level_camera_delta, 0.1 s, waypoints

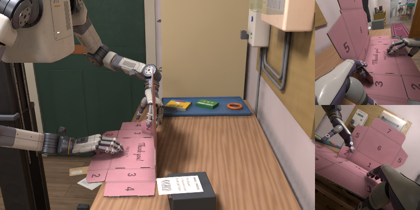R -188 573 1065, 65 74 17, 75 -66 -2, 84, tips 15 -1 126, 21 97 127, 4 101 125, -13 102 122, -27 97 106. L -68 512 1246, -37 89 -25, -45 7 89, 93, tips 15 12 123, 25 -112 122, 7 -79 126, -13 -107 122, -28 -104 102. Base. Camera 1331, -1 34 94, 100 2 0

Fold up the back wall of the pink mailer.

R500507497500500501493t500506501i500498500m500497500r501499499l500500500 L497509501503501503503t500500500i492510504m505483501r500501500 B500500500
